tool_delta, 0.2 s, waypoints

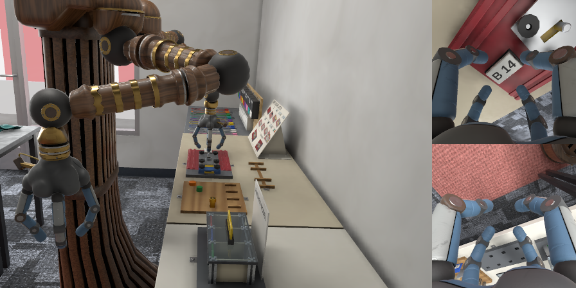R -326 445 729, 0 100 0, 93 0 37, 60, tips 0 -40 179, 40 0 179, 0 40 179, -40 0 179. L -8 586 1899, -1 100 1, 5 1 -100, 82, tips 0 51 179, 51 0 179, 0 -51 179, -51 0 179. Base. Camera 644, 2 29 96, 100 -5 0

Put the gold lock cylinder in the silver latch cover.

R499500500500500500501t500500500i500500501m500500501r500500501 L501508486498500499482t500489500i488500500m500511500r512500500 B500500500
